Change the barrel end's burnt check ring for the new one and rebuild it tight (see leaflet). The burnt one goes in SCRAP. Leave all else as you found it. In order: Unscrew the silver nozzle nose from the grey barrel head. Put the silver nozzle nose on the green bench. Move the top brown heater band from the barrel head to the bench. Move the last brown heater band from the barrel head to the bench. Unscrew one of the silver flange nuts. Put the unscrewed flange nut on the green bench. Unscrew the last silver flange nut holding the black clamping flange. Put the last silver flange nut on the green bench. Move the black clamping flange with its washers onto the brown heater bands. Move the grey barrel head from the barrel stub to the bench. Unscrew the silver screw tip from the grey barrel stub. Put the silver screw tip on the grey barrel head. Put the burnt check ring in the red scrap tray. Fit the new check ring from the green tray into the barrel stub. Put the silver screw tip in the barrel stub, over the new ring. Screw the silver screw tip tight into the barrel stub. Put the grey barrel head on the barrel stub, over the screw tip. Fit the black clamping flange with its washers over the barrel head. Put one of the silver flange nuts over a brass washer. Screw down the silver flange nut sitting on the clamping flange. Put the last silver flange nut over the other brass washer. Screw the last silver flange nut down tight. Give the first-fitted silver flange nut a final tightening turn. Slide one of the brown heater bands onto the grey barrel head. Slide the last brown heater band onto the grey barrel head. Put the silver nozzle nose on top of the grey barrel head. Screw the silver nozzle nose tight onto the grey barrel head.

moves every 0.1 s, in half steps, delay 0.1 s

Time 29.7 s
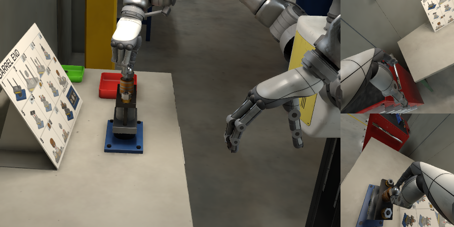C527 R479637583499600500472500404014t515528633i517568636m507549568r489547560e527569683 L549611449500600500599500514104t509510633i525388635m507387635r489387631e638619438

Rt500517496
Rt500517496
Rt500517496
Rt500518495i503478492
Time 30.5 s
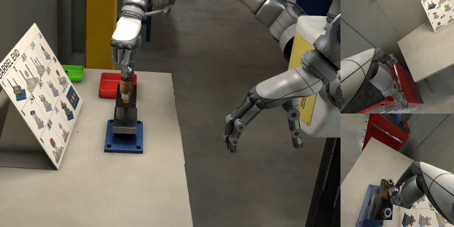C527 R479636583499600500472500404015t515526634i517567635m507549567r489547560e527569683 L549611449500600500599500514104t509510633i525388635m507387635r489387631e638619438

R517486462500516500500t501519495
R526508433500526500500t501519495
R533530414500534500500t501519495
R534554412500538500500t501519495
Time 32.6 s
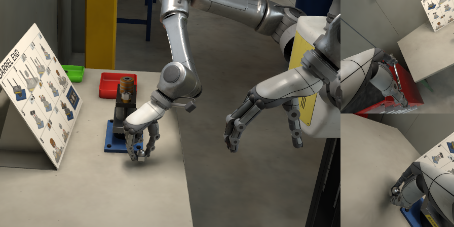C527 R492684548500600500412500452015t515526634i518567635m507549567r489547560e512591640 L549611449500600500599500514104t509510633i525388635m507387635r489387631e638619438

R501504503t501516496i501484494
Rt500506499i500494498
Rt500499500i501500500
R501500503i501501500
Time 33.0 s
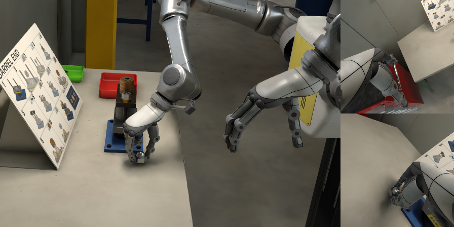C527 R492685549500600500412500452016t515526634i517568635m507549567r489547560e511591640 L549611449500600500599500514104t509510633i525388635m507387635r489387631e638619438

Rt500499500
Ri500501500
Rt500498500i500502500
Rt499494500i500508500m500499503r500499503
Ri499510500m500499506r500497506
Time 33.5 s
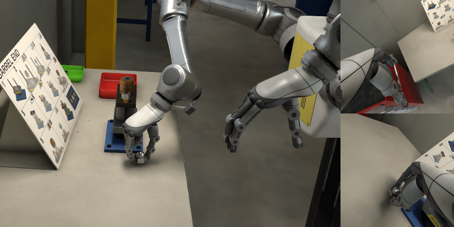C527 R492685549500600500412500452020t514524634i518570636m507549568r489547560e511591640 L549611449500600500599500514104t509510633i525388635m507387635r489387631e638619438

Rt499497500i499508500m500500507r500497507
Rt500501500m500500507r500498507
Rm500500506r500499505
Rt501503500m500499505r500500504
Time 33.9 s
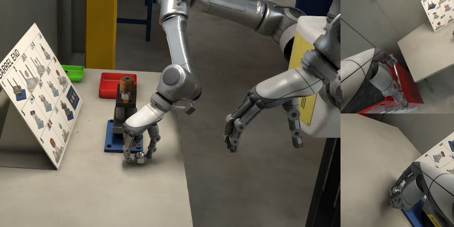C527 R492685549500600500412500452027t514520634i517579636m507548576r489544568e511591640 L549611449500600500599500514104t509510633i525388635m507387635r489387631e638619438

Rr500500502
hold
hold
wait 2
R501484503
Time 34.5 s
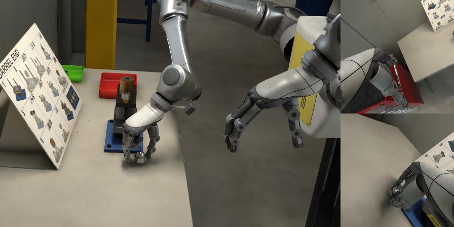C527 R492685549500600500412500452025t514522634i517580636m507547580r489544571e511591640 L549611449500600500599500514104t509510633i525388635m507387635r489387631e638619438

R501470503
R504456501
R504448501500502500500t500498500i500502500e513458501
R500428506500510500500t499496500i499504500e519442501
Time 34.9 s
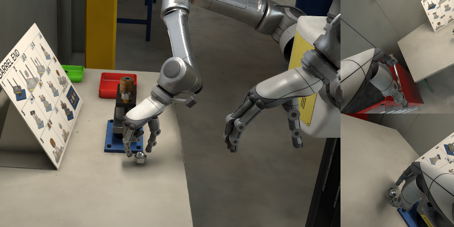C527 R492677549500600500412500453025t514522634i517580636m507547580r489544571e513585641 L549611449500600500599500514104t509510633i525388635m507387635r489387631e638619438

R497408514500516500500e526430506
R492396525500520500500i500502500e530424516
R489394541500524500500e533424526
R483398556500524500500e535430537
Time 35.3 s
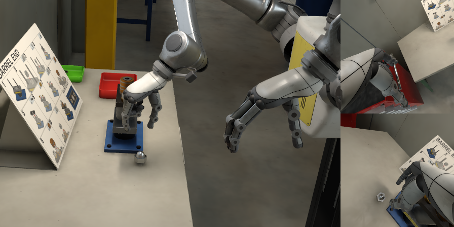C527 R490657553499600499406499466030t513519634i516583636m507547580r489544571e519570646 L549611449500600500599500514104t509510633i525388635m507387635r489387631e638619438

R478408569501524498500
R473420580503524499500
R470430587502524501500
R469444586502522501500e528470556
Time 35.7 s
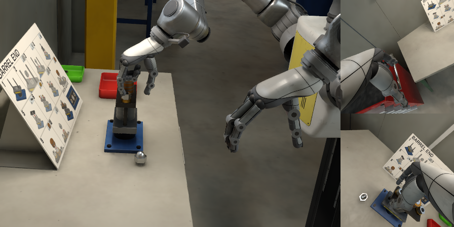C527 R484639569500600499402499483030t513518634i516583636m507547580r489544571e526559658 L549611449500600500599500514104t509510633i525388635m507387635r489387631e638619438

R473460582503520499500e524478548
R479476565503516499500e514490536
R486490542502510501500e505498521
R494498521e500502506
